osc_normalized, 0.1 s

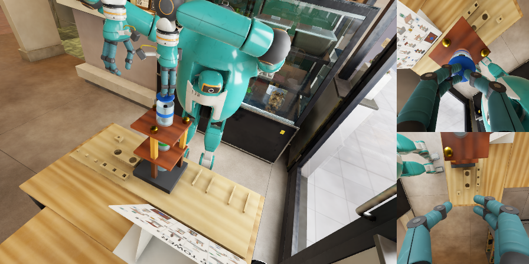R 389 -269 456, 2 1 -100, 98 -19 2, 39, tips 0 -29 146, 12 28 147, -12 28 147. L 425 -95 438, 0 1 -100, -84 -55 -1, 2, tips 0 10 146, 12 -10 147, -12 -8 146. Base. Camera 923 95 751, -74 -9 -67, -25 96 15

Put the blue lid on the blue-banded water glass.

[0.000, 0.000, 0.000, 0.000, 0.000, 0.000, 0.37, 0.000, 0.000, 0.000, 0.000, 0.000, 0.000, 0.000, 0.000, 0.000, 0.000, -0.001, -0.017, 0.000, 0.000, 0.000, 1.00, 0.000, 0.000, 0.000, 0.000, 0.000, 0.000, 0.000, 0.000, 0.000, 0.000, 0.000, 0.000]
